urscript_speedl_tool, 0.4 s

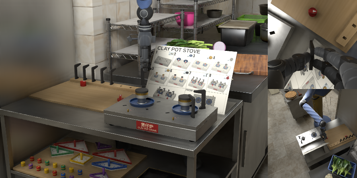R 48 486 1947, 0 100 2, 4 -2 100, 3, tips 0 -14 176, 15 12 178, -15 10 178. Base. Camera 1450, -1 29 96, 100 2 0

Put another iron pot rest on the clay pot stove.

speedl(in_tool([-0.157, -0.234, -0.040, -0.01, -0.08, 1.46]), a=5)
rq_move(255)
set_thumb([0.000, 0.000, 0.000])
set_index([0.000, 0.000, 0.000])
set_middle([0.000, 0.000, 0.000])
set_base([0.000, 0.000, 0.000])
